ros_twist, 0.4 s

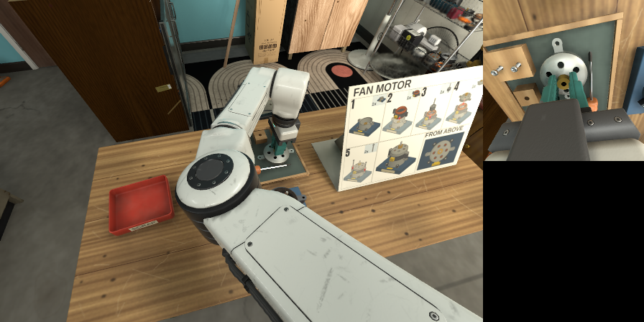R 890 -14 49, 0 0 -100, -100 -4 0, 21. Base. Head -12 56. Camera 512 181 576, 55 -11 -83, -20 -98 0

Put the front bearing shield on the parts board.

twist: {linear: {x: 0.000, y: 0.000, z: -0.003}, angular: {x: 0.00, y: 0.00, z: 0.00}}
gripper: {position: 0.038}
cmd_vel: {linear: {x: 0.000, y: 0.000}, angular: {z: 0.000}}
head: {pan: 0.00, tilt: 0.00}
